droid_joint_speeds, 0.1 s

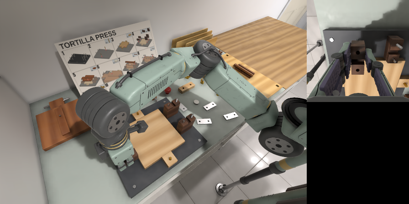R joints -16 113 -81 89 114 -99 18, 452 468 984, -1 -1 -100, 100 0 -1, 25. Torso joints 596. Base. Camera 283 487 1444, 51 -37 -78, -56 -83 3

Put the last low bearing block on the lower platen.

[0.02, -0.14, -0.08, 0.14, -0.13, 0.12, 0.06, 1.00, 0.000, 0.000, 0.000, 0.00]
